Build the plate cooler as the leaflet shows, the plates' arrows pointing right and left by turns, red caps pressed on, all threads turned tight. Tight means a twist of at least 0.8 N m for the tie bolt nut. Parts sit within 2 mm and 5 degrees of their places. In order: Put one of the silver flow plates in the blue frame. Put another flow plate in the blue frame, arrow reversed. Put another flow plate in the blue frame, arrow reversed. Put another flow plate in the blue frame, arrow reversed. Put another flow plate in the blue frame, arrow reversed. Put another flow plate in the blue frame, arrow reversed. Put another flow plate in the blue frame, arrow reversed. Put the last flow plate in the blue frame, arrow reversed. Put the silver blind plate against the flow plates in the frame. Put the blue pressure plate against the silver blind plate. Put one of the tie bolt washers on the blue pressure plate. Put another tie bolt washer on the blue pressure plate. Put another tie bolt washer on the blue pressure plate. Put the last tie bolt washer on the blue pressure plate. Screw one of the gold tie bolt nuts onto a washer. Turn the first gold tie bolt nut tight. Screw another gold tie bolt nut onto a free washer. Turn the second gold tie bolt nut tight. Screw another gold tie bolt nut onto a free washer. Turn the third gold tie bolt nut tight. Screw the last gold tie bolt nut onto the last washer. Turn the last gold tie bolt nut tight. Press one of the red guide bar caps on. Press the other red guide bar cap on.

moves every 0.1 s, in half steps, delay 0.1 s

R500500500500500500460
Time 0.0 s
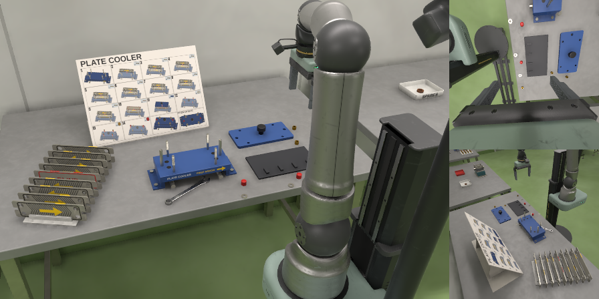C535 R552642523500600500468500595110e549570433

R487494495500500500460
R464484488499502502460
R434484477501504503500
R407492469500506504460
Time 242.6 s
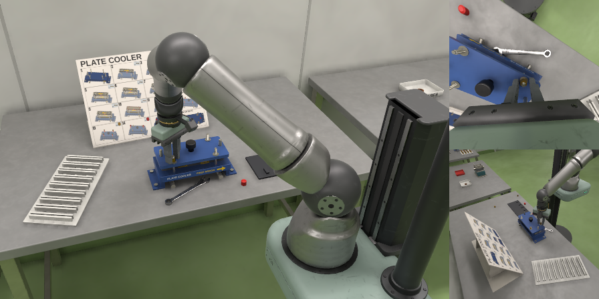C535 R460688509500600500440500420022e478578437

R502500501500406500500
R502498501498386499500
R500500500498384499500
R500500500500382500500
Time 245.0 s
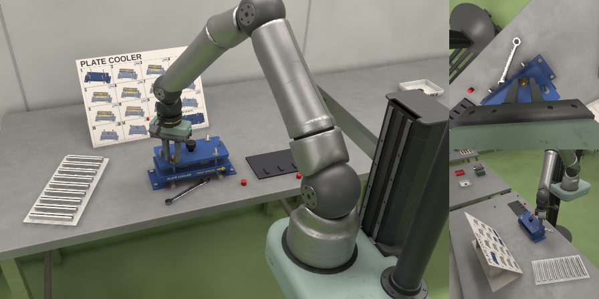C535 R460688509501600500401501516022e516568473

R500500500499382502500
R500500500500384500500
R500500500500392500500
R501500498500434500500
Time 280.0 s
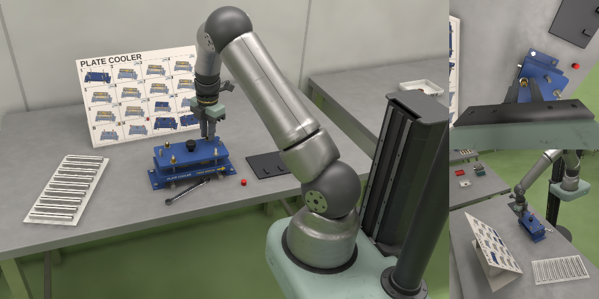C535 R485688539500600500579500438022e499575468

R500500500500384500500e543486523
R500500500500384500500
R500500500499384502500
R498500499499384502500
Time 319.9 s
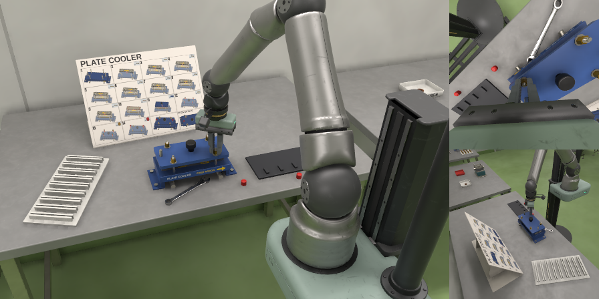C535 R492688519500600500407500537012e536563476

R502500501501616498500
R502500501501616498500
R502500501500618500500
R503500499500618500500
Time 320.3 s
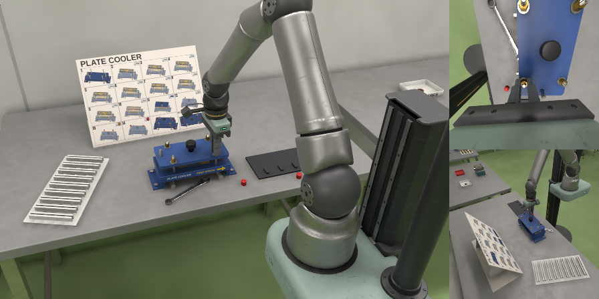C535 R492688520500600500471500596012e528561471

R503500499501616498500
R503500499499616497500
R503500499498616499500
R503500499500616500500
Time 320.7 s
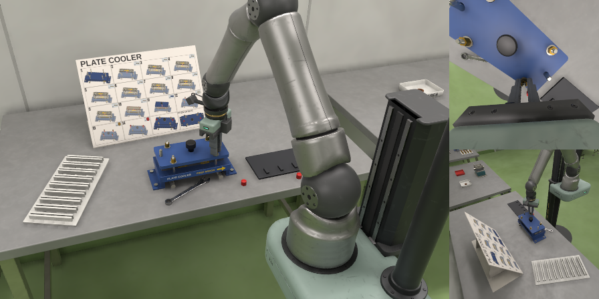C535 R492688520500600500557500582012e520561467

R501500498501616498500e470504482
R501500498499616497500
R501500498500616500500
R501500498500616500500
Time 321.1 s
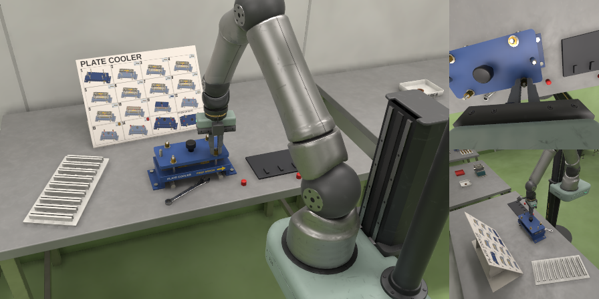C535 R492688520500600500600500507012e513562463

R501500498498616499500
R501500498500616500500
R501500498501616498500
R501500498498616499500
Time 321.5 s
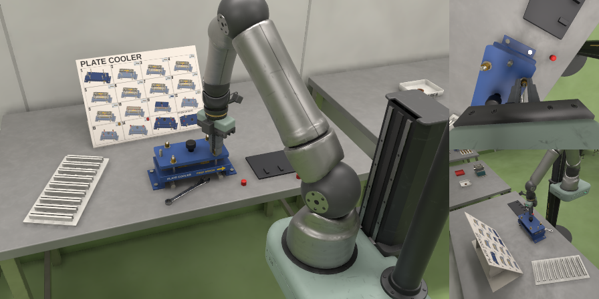C535 R492688520500600500568500426012e505564458

R501500498500616500500
R500500500501616498500
R500500500500616500500
R500500500500618500500
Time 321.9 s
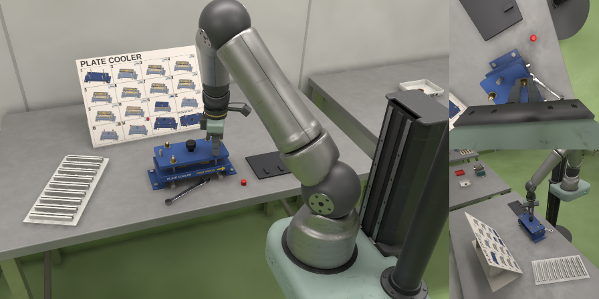C535 R492688520500600500485500401012e496568454

R500500500501608498500
R500500500501566498500
R500500500500522500500
hold
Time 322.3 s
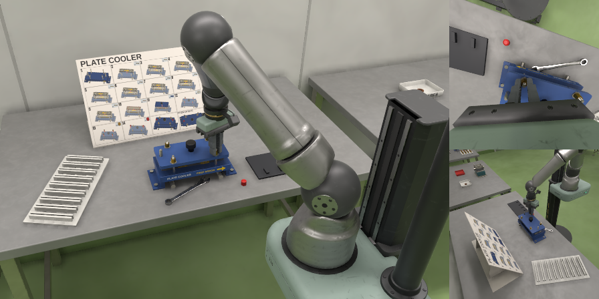C535 R492688520500600500423500437012e488572450

hold
R500500500500500500510
hold
hold
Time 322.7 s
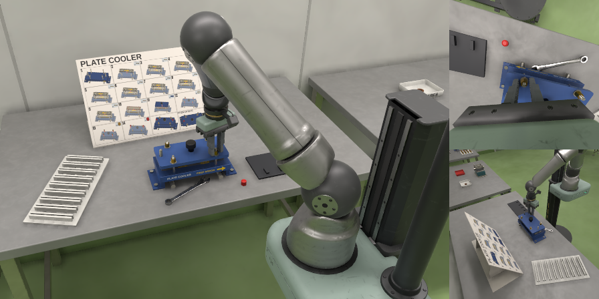C535 R492688520500600500422500438022e488572450

hold
R500500500500474500500
R500500500500426500500
R502500501500394500500e541474522
R502500501500384500500
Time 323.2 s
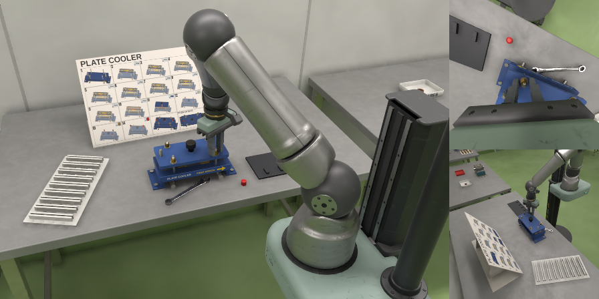C535 R492688519500600500440500420022e491570451

R500500500500382500500
R500500500500382500500
R500500500500384500500
R500500500500384500500
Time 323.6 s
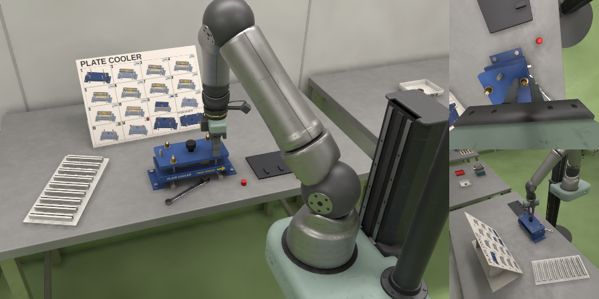C535 R492688520500600500526500403022e500566456

R500500500498384499500
R500500500498384499500
R500498500499384502500
R501500498499384502500
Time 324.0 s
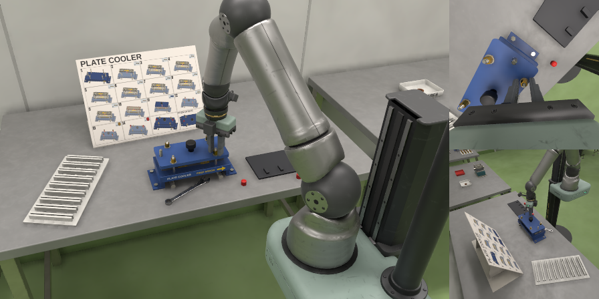C535 R492688520500600500592500460022e508563460

R500500500500384500500
R500500500500384500500
R500500500500384500500
R500500500500384500500e540498524
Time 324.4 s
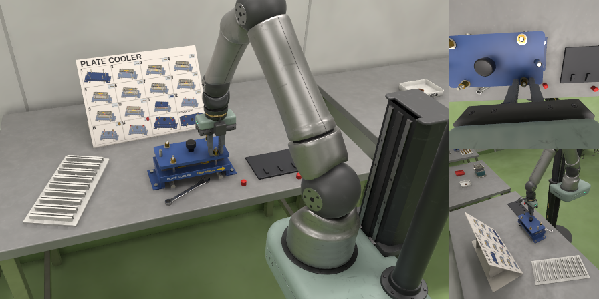C535 R492688519500600500589500546022e516562465

R500500500500384500500
R502500501500384500500
R500500500500384500500
R500500500500382500500
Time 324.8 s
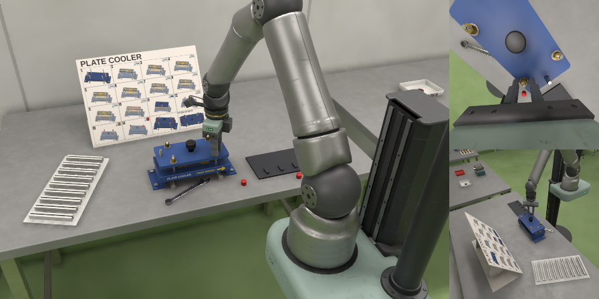C535 R492688520500600500519500598022e524561469

R500500500498382499500
R500500500498384499500
R500500500500384500500
R500500500499384502500
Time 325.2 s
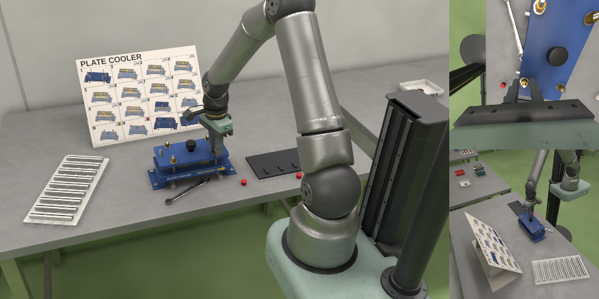C535 R492688520501600500435501576022e531562474

R500500500499384502500
R500500500500384500500
R501500498500384500500
R500502500500384500500
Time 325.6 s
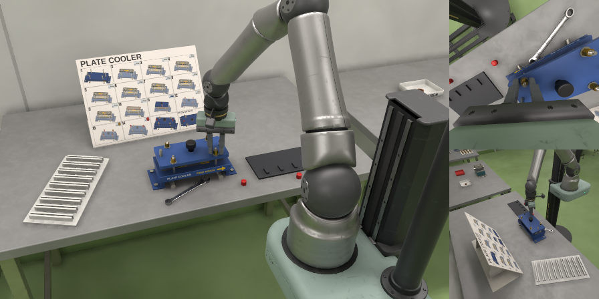C535 R492688520500600500400500496022e539564478

R500502500499410502500e534516522
R500500500499458502500
hold
hold
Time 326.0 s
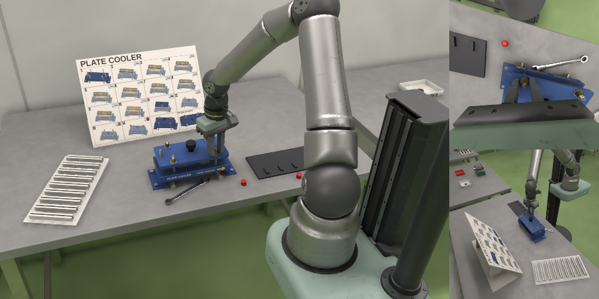C535 R492688520500600500422500438022e546567482

R500500500500502500478
hold
hold
hold
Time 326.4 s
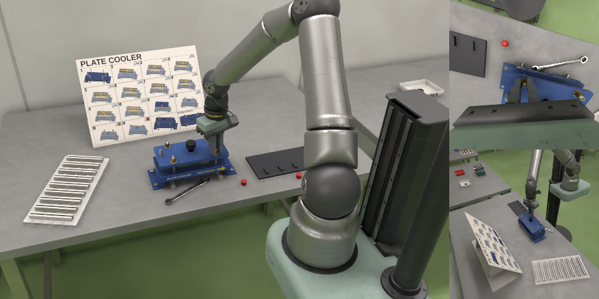C535 R492688519500600500422500438012e545567482

R500500500500508500500
R500500500500550500500
R500500500500588500500
R500500500501580498500
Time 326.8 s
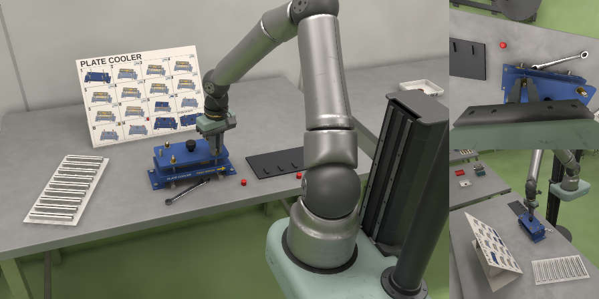C535 R492688519500600500412500452012e544566481

R500500500501554498500
R500500500500540500500
R502500501500538500500
R502500501500538500500
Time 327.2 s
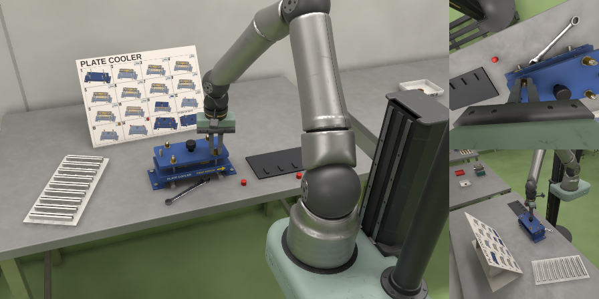C535 R492688519500600500400500498012e539564478

R502500501500544500500
R500500500501570498500
R500500500501600498500
R500500500500614500500
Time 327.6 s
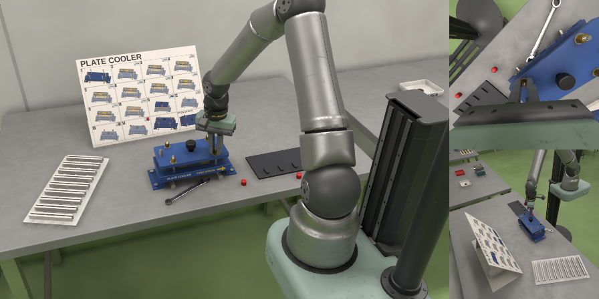C535 R492688519500600500407500538012e535563476

R502500501500616500500
R502500501501616498500
R502500501501616498500
R503500499500616500500e472498485
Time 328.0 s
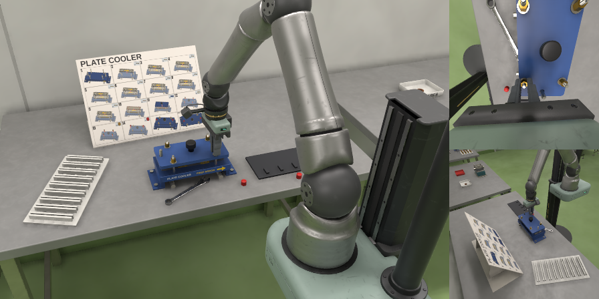C535 R492688519500600500471500596012e527562471

R501500498500616500500
R501500498498616499500
R501500498498616499500
R501500498501616498500
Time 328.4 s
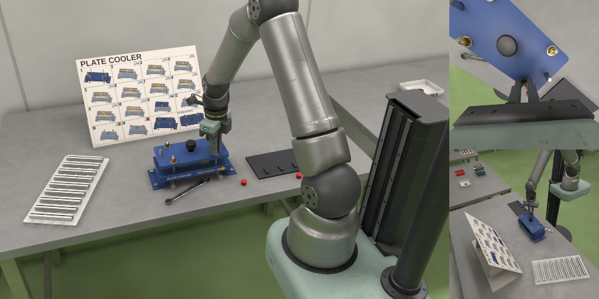C535 R492688520500600500556500583012e520561468

R501500498501616498500
R501500498500616500500
R501500498500616500500
R501500498500616500500
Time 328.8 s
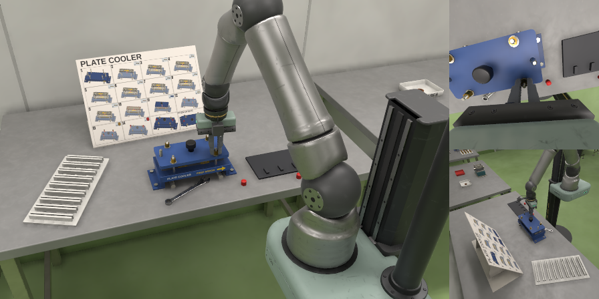C535 R492688520500600500600500508012e512562463

R501500498500616500500
R501500498500616500500e469510481
R501500498500616500500
R500500500500616500500
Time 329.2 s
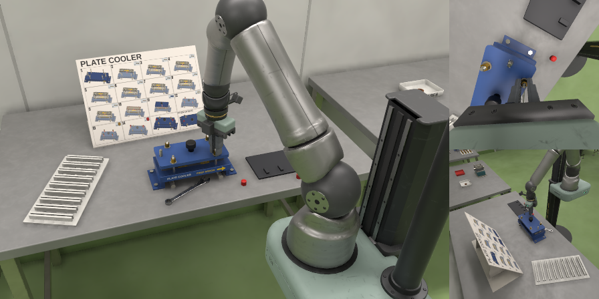C535 R492688520500600500568500427012e504564459

R500500500500616500500
R500500500500616500500
R500500500500616500500
R500500500501616498500
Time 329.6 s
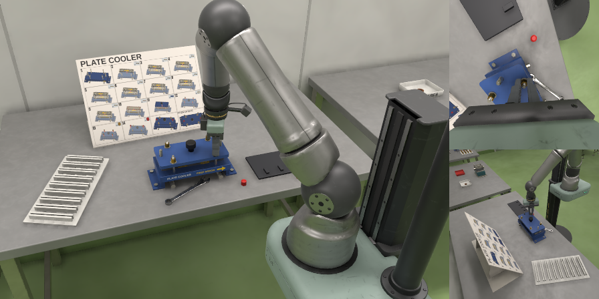C535 R492688520500600500486500401012e496568454

R500500500501618498500
R500500500500618500500
R500500500500454500500
hold
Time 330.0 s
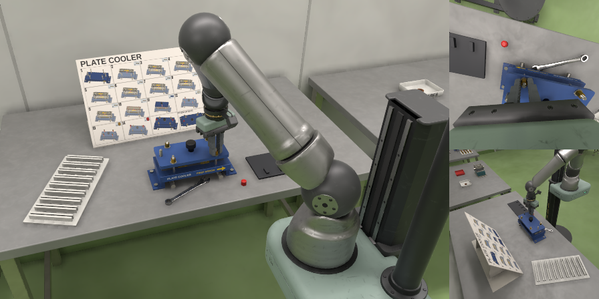C535 R492688519500600500414500449015e487573449

hold
hold
hold
R500500500500500500513
